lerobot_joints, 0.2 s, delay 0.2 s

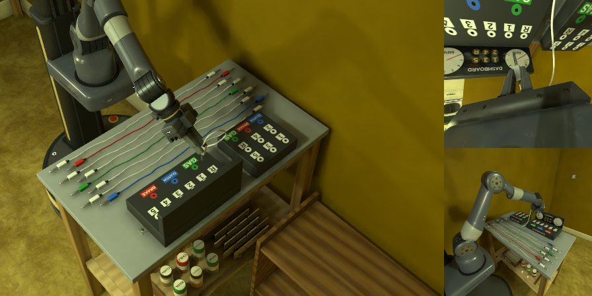R joints 13 39 69 35 40 -59, 705 -61 979, 63 23 -74, -41 91 -6, 13. Torso joints 421. Base. Camera 1470 -730 2144, -47 46 -75, 68 73 2
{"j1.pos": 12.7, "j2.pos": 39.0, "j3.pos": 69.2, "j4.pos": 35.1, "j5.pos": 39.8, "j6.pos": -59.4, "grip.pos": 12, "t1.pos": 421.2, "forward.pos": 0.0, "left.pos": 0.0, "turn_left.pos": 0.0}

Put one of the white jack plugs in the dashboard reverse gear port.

{"j1.pos": 9.2, "j2.pos": 42.4, "j3.pos": 73.5, "j4.pos": 48.8, "j5.pos": 29.0, "j6.pos": -65.8, "grip.pos": 0, "t1.pos": 421.2, "forward.pos": -0.1, "left.pos": -0.1, "turn_left.pos": 0.0}
